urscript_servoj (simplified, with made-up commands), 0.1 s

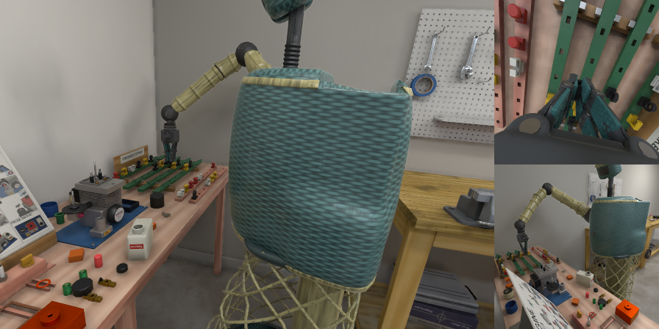R joints 132 36 21 104 -58 -48 -67, 732 -329 126, 0 0 -100, 98 20 -1, 9. Torso joints 654. Base. Camera -151 749 529, 36 -88 -29, -91 -40 7
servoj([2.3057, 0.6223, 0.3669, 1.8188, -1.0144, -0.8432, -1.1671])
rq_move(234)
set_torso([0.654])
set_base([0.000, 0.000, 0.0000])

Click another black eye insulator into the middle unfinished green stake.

servoj([2.2439, 0.6151, 0.3793, 1.7529, -1.0186, -0.8288, -1.1943])
rq_move(254)
set_base([0.000, 0.000, -0.0001])
